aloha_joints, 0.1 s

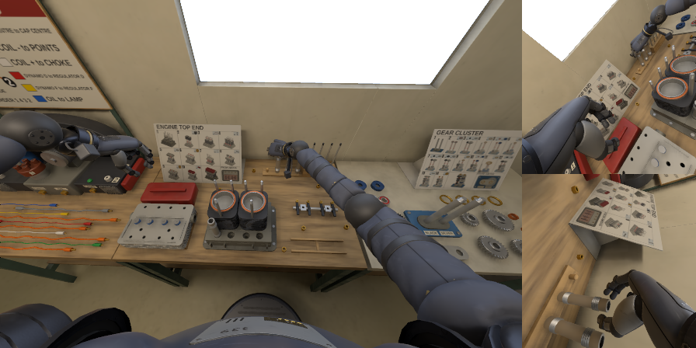R joints 54 7 -51 44 47 -32 -61, 767 -66 142, 61 -22 -77, 34 94 0, 36, tips 15 22 124, 24 73 125, 6 72 125, -10 40 66, -22 39 60. L joints 118 89 -115 116 90 -55 3, 469 372 353, 0 0 -100, -91 42 0, 24, tips 15 -27 124, 24 -67 125, 6 -67 125, -10 -40 66, -22 -39 59. Torso joints 812. Base. Head 2 49. Camera 128 3 740, 65 2 -76, 3 -100 0
[2.055, 1.547, -2.011, 2.029, 1.564, -0.962, 0.061, 0.26, 0.015, -0.027, 0.124, 0.024, -0.067, 0.125, 0.006, -0.067, 0.125, -0.010, -0.040, 0.066, -0.022, -0.039, 0.059, 0.942, 0.124, -0.883, 0.766, 0.827, -0.557, -1.060, 0.37, 0.015, 0.022, 0.124, 0.024, 0.073, 0.125, 0.006, 0.072, 0.125, -0.010, 0.040, 0.066, -0.022, 0.039, 0.060, 0.812, 0.000, 0.000, 0.000, 0.031, 0.864]

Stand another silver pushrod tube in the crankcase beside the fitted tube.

[2.055, 1.548, -2.011, 2.030, 1.563, -0.962, 0.062, 0.26, 0.015, -0.027, 0.124, 0.024, -0.067, 0.125, 0.006, -0.066, 0.125, -0.010, -0.041, 0.066, -0.021, -0.039, 0.059, 0.934, 0.114, -0.884, 0.738, 0.841, -0.532, -1.085, 0.37, 0.015, 0.021, 0.124, 0.024, 0.072, 0.125, 0.006, 0.072, 0.125, -0.010, 0.040, 0.065, -0.022, 0.039, 0.060, 0.812, 0.000, 0.000, 0.000, 0.031, 0.864]
